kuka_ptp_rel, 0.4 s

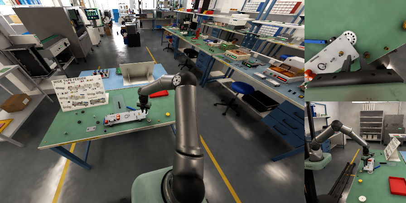R joints 19 50 39 95 -40 48 67, 591 72 882, 1 0 -100, -50 -87 -1, 25. Torso joints 550. Base. Camera 12 132 1565, 70 -16 -70, -22 -98 0

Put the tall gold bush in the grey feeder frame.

PTP_REL {A1 9.88, A2 -5.98, A3 -0.31, A4 10.61, A5 0.82, A6 -5.34, A7 -5.79}
GRIP(29.5)
